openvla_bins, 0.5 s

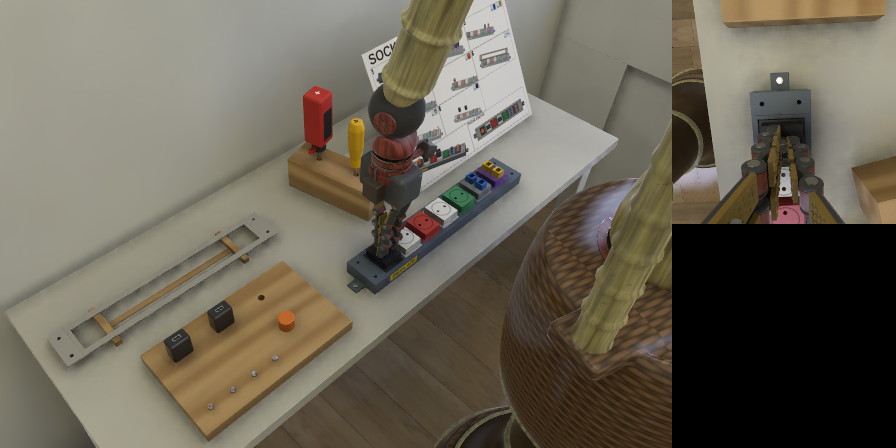R 84 30 1101, -1 70 72, -68 -53 50, 6. Base. Camera 879, 0 -69 -72

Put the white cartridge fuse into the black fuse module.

128 128 128 128 128 128 84 128 128 128
